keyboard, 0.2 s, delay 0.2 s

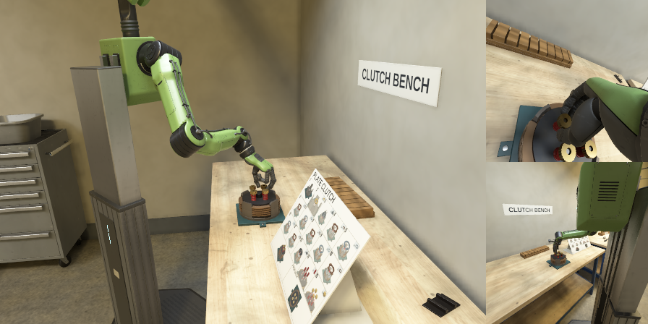R 57 534 1292, -2 100 2, 91 3 -41, 27, tips 15 26 124, 24 67 125, 6 67 125, -10 40 66. Base. Camera 646, -2 32 95, 100 5 0

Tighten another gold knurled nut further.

> x23 thumb 2 13 -5 index -2 -7 -2 middle -1 -7 -3 ring 0 0 -1
